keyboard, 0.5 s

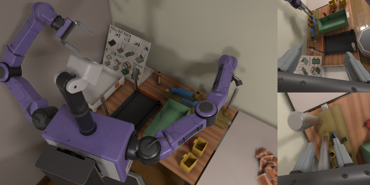R 431 998 794, 11 99 -12, -75 0 -66, 43. L -292 639 835, 69 71 -13, -65 54 -54, 94. Base. Camera 1186, -4 77 63, 100 5 0

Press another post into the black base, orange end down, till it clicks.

R> x43
